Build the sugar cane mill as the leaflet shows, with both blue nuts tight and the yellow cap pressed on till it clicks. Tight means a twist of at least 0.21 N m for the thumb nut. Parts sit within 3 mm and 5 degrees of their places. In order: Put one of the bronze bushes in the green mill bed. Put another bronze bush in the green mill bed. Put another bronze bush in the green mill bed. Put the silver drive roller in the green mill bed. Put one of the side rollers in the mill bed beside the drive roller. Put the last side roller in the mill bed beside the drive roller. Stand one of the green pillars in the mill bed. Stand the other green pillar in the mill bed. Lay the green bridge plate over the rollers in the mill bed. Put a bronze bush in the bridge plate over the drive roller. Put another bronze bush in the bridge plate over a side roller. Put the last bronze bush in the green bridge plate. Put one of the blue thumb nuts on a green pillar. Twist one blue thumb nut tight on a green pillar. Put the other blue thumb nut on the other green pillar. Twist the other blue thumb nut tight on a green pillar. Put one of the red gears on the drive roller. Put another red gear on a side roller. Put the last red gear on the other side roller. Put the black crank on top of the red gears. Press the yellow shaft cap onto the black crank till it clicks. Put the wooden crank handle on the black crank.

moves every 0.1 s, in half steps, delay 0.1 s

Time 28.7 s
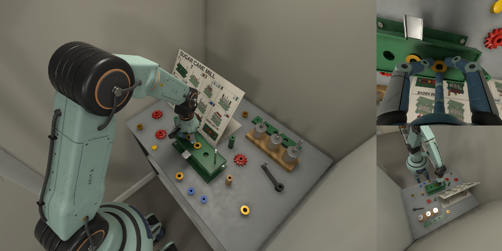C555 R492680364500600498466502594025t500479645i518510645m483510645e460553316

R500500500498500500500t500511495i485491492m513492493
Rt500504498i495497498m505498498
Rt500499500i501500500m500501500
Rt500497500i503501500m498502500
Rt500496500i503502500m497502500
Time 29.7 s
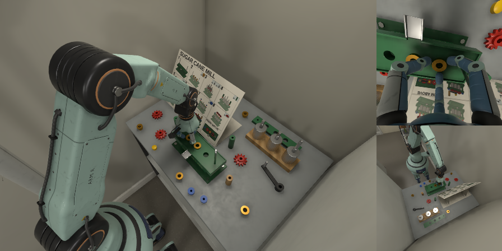C555 R492679364500600497466503594038t500472646i524513646m477514646e460553316

R498468484
R498462456500504500500m498501500
R497464430500508498500
R497466412500510500500
R499470404500510500500t500499500
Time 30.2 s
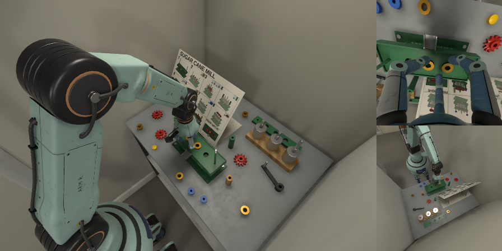C555 R491671352500600498471502596044t500470646i526515647m474515646e456547307

R505474400500510500500
R513480400500510500500
R527490402498510500500
R541498408498508500500
R557508417498508500500
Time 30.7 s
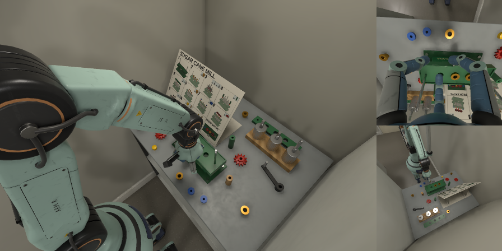C555 R495666325500600499480501598045t500469646i526515647m473515646e451539290

R571516425498510500500
R579524435498510500500
R581528441498510498500
R583532443498510498500
R585534445500510498500
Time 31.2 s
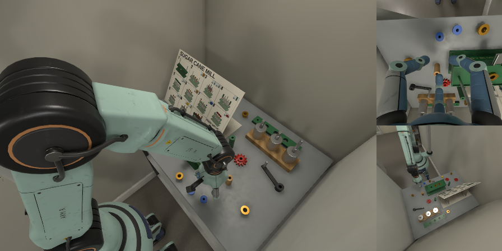C555 R514671307499600499489501599045t500469646i526515647m473515646e461542287

R585536447500510498500
R583538449498510500500
R580542455498510500500
R572546461500508498500
R548544473
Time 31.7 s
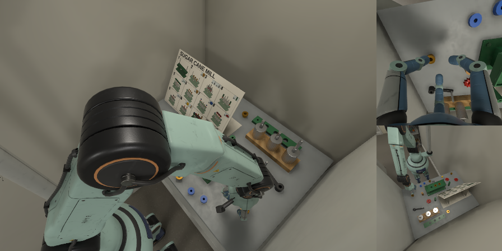C555 R536681293498600499498500600045t500469646i526515647m473515646e480552284

R524538486500502498500
R508522496
R502508500
hold
hold
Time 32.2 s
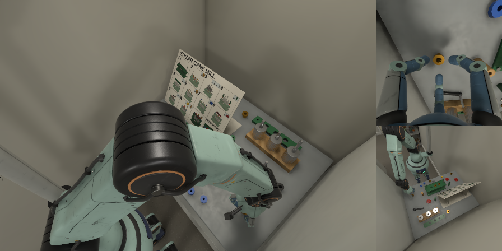C555 R541688291499600500500500600045t500469646i526515647m473515646e488558283

R506516502500500498500
R512530506
R510536506
R506534502500500498500
R502530500
